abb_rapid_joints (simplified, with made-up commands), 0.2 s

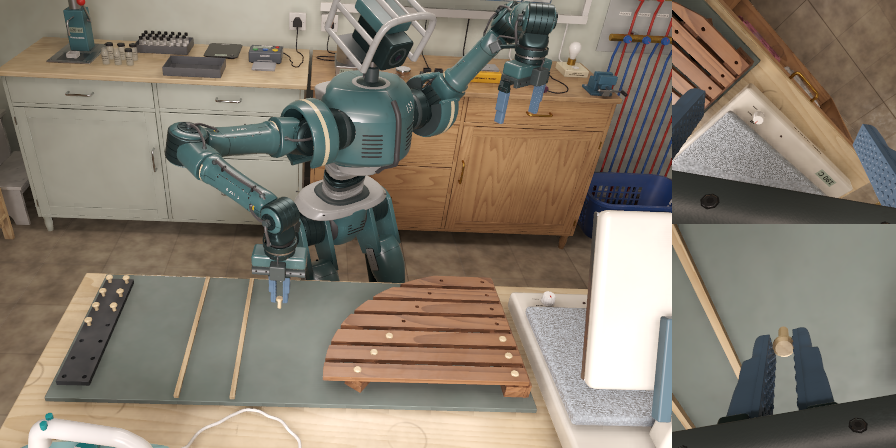R joints 20 101 -26 111 97 -81 54, 339 -473 119, -1 0 -100, 62 78 0, 15. L joints 152 19 -122 75 -35 102 -135, 414 117 451, 1 0 -100, 0 100 0, 110. Torso joints 408. Base. Camera 1175 -984 952, -66 52 -55, 59 81 5
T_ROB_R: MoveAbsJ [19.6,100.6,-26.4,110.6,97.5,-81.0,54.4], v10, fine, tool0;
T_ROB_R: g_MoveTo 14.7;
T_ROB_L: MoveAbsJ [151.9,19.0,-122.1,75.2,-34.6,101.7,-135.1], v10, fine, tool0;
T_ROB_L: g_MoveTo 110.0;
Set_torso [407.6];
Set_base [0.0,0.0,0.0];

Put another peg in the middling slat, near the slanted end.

T_ROB_R: MoveAbsJ [24.1,83.6,-19.5,111.6,86.4,-96.6,55.4], v400, fine, tool0;
T_ROB_R: g_MoveTo 0.0;
T_ROB_L: MoveAbsJ [151.9,19.1,-122.1,75.3,-34.6,101.7,-135.1], v10, fine, tool0;
Set_base [0.2,0.1,0.0];
